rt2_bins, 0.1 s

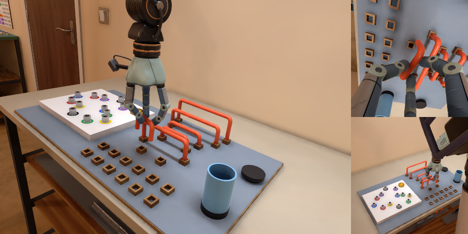R 425 -109 115, 1 -1 -100, 97 -23 1, 24, tips 0 -9 146, 21 15 147, -21 15 147. Base. Camera 51 -501 362, 72 57 -40, 65 -75 9

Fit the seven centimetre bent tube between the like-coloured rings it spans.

0 128 138 131 129 128 113 238 128 128 128 128 128 128 128 128 128 128 128 128
